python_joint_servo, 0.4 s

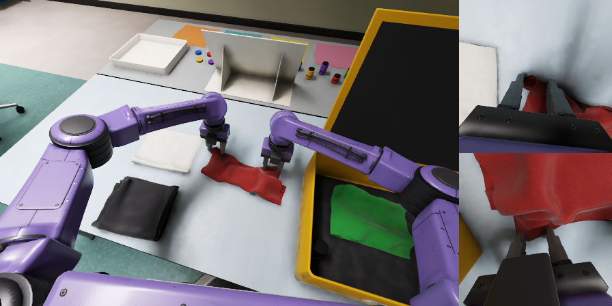R joints 73 31 92 88 -73 -100 -82, 525 -107 19, 0 -1 -100, 18 98 -1, 40. L joints 85 21 76 70 -63 -88 -116, 583 103 20, 0 0 -100, -17 -98 0, 42. Torso joints 676. Base. Head 6 54. Camera 122 7 642, 58 6 -81, 10 -100 0
right.servo_j([1.281, 0.538, 1.601, 1.529, -1.281, -1.746, -1.423])
right.gripper.move(0.040)
left.servo_j([1.486, 0.371, 1.330, 1.214, -1.099, -1.539, -2.016])
left.gripper.move(0.042)
torso.move(0.676)
base.move(0.000, 0.000, 0.000)
head.move(0.100, 0.950)

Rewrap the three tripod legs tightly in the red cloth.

right.servo_j([1.271, 0.531, 1.595, 1.518, -1.295, -1.730, -1.432])
left.servo_j([1.473, 0.371, 1.329, 1.207, -1.109, -1.519, -2.031])
left.gripper.move(0.039)
